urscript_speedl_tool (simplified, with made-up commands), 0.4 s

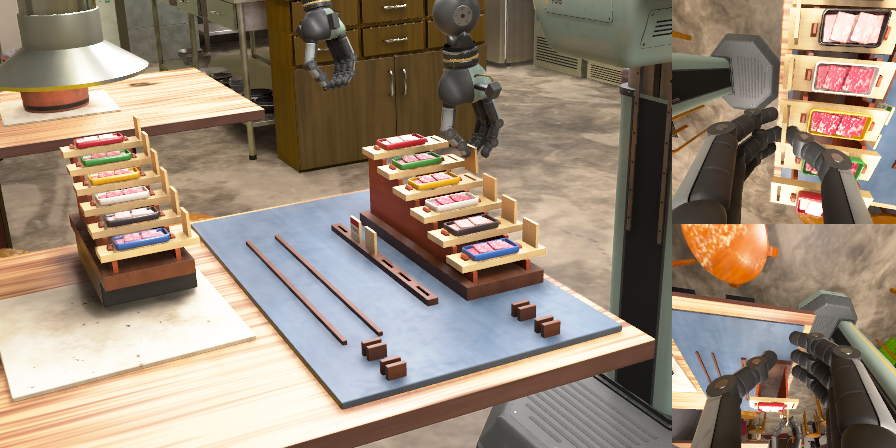R -28 383 1863, 15 97 -21, 80 0 59, 15, tips 0 -17 145, 23 15 146, 0 15 146, -23 15 147. L 210 438 1507, 10 99 5, -91 11 -39, 0, tips 0 9 146, 23 -16 147, 0 -8 146, -23 -16 147. Base. Camera 616, -2 35 94, 100 5 0

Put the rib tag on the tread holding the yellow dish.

right: speedl(in_tool([0.000, 0.000, 0.000, 0.00, 0.00, 0.00]), a=5)
right: rq_move(224)
right: set_thumb([0.000, 0.000, 0.000])
right: set_index([0.000, 0.000, 0.000])
right: set_middle([0.000, 0.000, 0.000])
right: set_ring([0.000, 0.000, 0.000])
left: speedl(in_tool([0.000, 0.000, 0.004, -0.06, 0.01, 0.00]), a=5)
left: rq_move(255)
left: set_thumb([0.000, 0.000, 0.000])
left: set_index([0.000, 0.000, 0.000])
left: set_middle([0.000, 0.000, 0.000])
left: set_ring([0.000, 0.000, 0.000])
set_base([0.000, 0.000, 0.000])
